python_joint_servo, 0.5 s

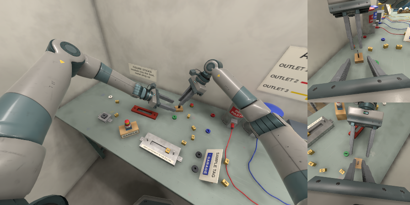R joints 63 24 -50 78 -98 95 -56, 687 -86 927, -9 46 -88, 98 19 0, 22. L joints 99 21 -140 89 50 22 -139, 677 -36 894, 16 -85 -50, -98 -18 0, 66. Torso joints 706. Base. Head 8 44. Camera 138 11 1435, 71 10 -70, 14 -99 0
right.servo_j([1.102, 0.414, -0.864, 1.364, -1.706, 1.661, -0.972])
right.gripper.move(0.022)
left.servo_j([1.733, 0.362, -2.442, 1.549, 0.865, 0.393, -2.432])
left.gripper.move(0.066)
torso.move(0.706)
base.move(0.000, 0.000, 0.000)
head.move(0.141, 0.769)

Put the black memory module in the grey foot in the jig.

right.servo_j([1.059, 0.413, -0.879, 1.355, -1.731, 1.618, -0.998])
left.servo_j([1.643, 0.327, -2.359, 1.480, 0.773, 0.344, -2.370])
head.move(0.143, 0.768)
